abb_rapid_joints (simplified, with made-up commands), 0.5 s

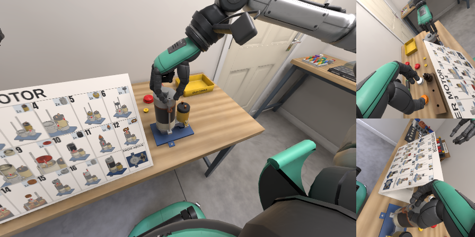R joints 131 68 -102 125 123 -63 -22, 380 -124 220, 0 0 -100, 25 97 0, 16, tips 15 31 124, 24 62 125, 6 62 125, -10 41 66, -21 39 60. L joints 107 51 -60 81 116 -99 -37, 494 212 338, 1 0 -100, -18 98 0, 41, tips 15 -19 124, 24 -75 126, 6 -75 126, -10 -40 66, -21 -39 59. Torso joints 233. Base. Camera 136 -33 422, 60 -30 -74, -39 -92 5
T_ROB_R: MoveAbsJ [130.7,68.5,-102.3,124.5,123.0,-63.5,-21.7], v10, fine, tool0;
T_ROB_R: g_MoveTo 16.1;
T_ROB_R: Set_thumb [15.3,31.2,124.1];
T_ROB_R: Set_index [24.2,62.3,125.4];
T_ROB_R: Set_middle [6.5,62.3,124.8];
T_ROB_R: Set_ring [-9.8,40.5,65.9];
T_ROB_R: Set_little [-21.0,39.4,59.8];
T_ROB_L: MoveAbsJ [106.6,50.7,-60.1,81.1,116.4,-98.7,-37.1], v10, fine, tool0;
T_ROB_L: g_MoveTo 41.1;
T_ROB_L: Set_thumb [15.0,-19.0,124.2];
T_ROB_L: Set_index [23.7,-75.0,125.6];
T_ROB_L: Set_middle [6.2,-75.0,125.6];
T_ROB_L: Set_ring [-9.8,-40.4,66.2];
T_ROB_L: Set_little [-21.0,-39.2,59.2];
Set_torso [232.8];
Set_base [0.0,0.0,0.0];

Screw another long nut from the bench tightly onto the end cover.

T_ROB_R: MoveAbsJ [118.5,48.0,-94.8,100.8,142.7,-94.8,-83.8], v200, fine, tool0;
T_ROB_R: Set_thumb [15.2,31.4,124.1];
T_ROB_R: Set_middle [6.5,63.0,124.9];
T_ROB_R: Set_ring [-9.9,40.2,65.5];
T_ROB_R: Set_little [-21.6,39.4,59.3];
T_ROB_L: MoveAbsJ [106.7,50.7,-60.0,81.1,116.4,-98.8,-37.0], v10, fine, tool0;
T_ROB_L: g_MoveTo 41.0;
T_ROB_L: Set_thumb [15.0,-18.7,124.2];
T_ROB_L: Set_index [23.6,-75.3,125.6];
T_ROB_L: Set_middle [6.2,-75.3,125.5];
T_ROB_L: Set_ring [-9.9,-40.6,66.3];
T_ROB_L: Set_little [-21.5,-39.5,58.9];
Set_torso [231.9];
Set_base [-0.1,-0.1,0.0];
